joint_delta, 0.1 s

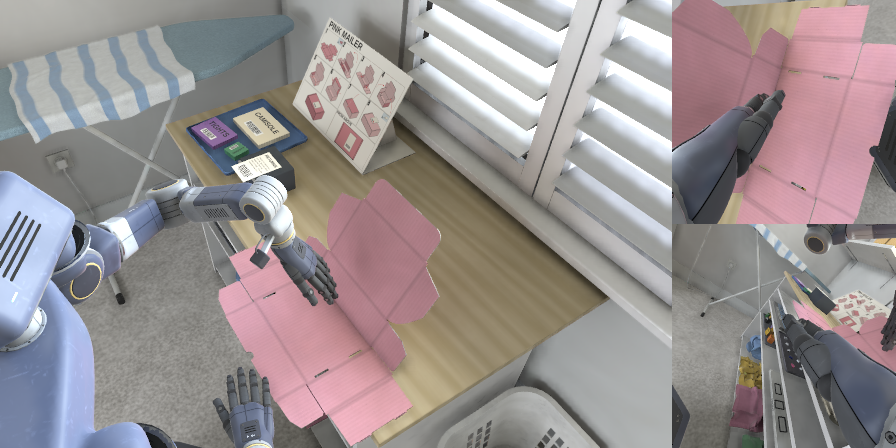R joints 97 58 -137 128 78 -31 -50, 255 -53 734, 10 36 -93, 26 89 37, 30, tips 56 103 74, 27 143 97, 5 154 102, -18 144 97, -40 123 85. L joints 32 73 -64 99 71 -104 19, 440 113 874, -31 24 -92, -72 57 39, 29, tips 56 -104 74, 27 -143 96, 4 -153 102, -18 -145 98, -39 -122 86. Torso joints 443. Base. Camera 181 -528 1773, 36 59 -72, 85 -52 -1

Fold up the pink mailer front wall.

R468486445510386550588501t500500500m500499501r500500501l500501500 L499516488486515494504500t500500500m500500500r500500501l500501501 B500500500
